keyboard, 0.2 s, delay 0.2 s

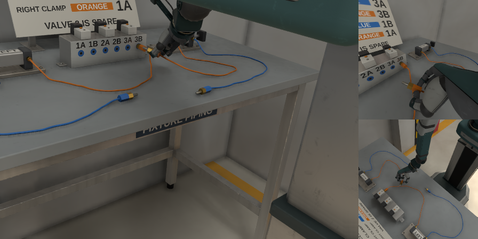R -37 308 1016, -58 80 15, 42 14 90, 4, tips 18 32 107, 19 59 107, 6 45 63. Camera 358, 4 43 90, 100 -9 0

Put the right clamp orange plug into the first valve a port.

> a28 r7 s7 k6 e4 j3 x4 thumb 0 2 -1 index 0 -1 0 middle 0 0 -1
